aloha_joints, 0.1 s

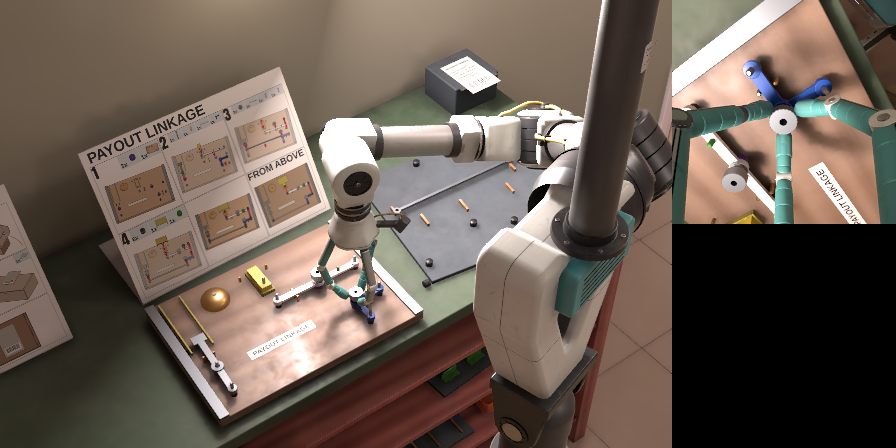R joints 44 37 -55 108 -123 102 136, 425 -103 56, 1 0 -100, -17 99 0, 22, tips 0 -18 200, 15 9 200, -15 9 199. Torso joints 468. Base. Camera -371 800 1395, 49 -53 -70, -76 -65 -4
[0.772, 0.649, -0.965, 1.890, -2.154, 1.785, 2.382, 0.13, 0.000, -0.018, 0.200, 0.015, 0.009, 0.200, -0.015, 0.009, 0.199, 0.468, 0.000, 0.000, 0.000]

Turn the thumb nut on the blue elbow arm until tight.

[0.771, 0.650, -0.966, 1.892, -2.154, 1.783, 2.380, 0.15, 0.000, -0.021, 0.199, 0.016, 0.010, 0.199, -0.017, 0.010, 0.199, 0.468, 0.000, 0.000, 0.000]
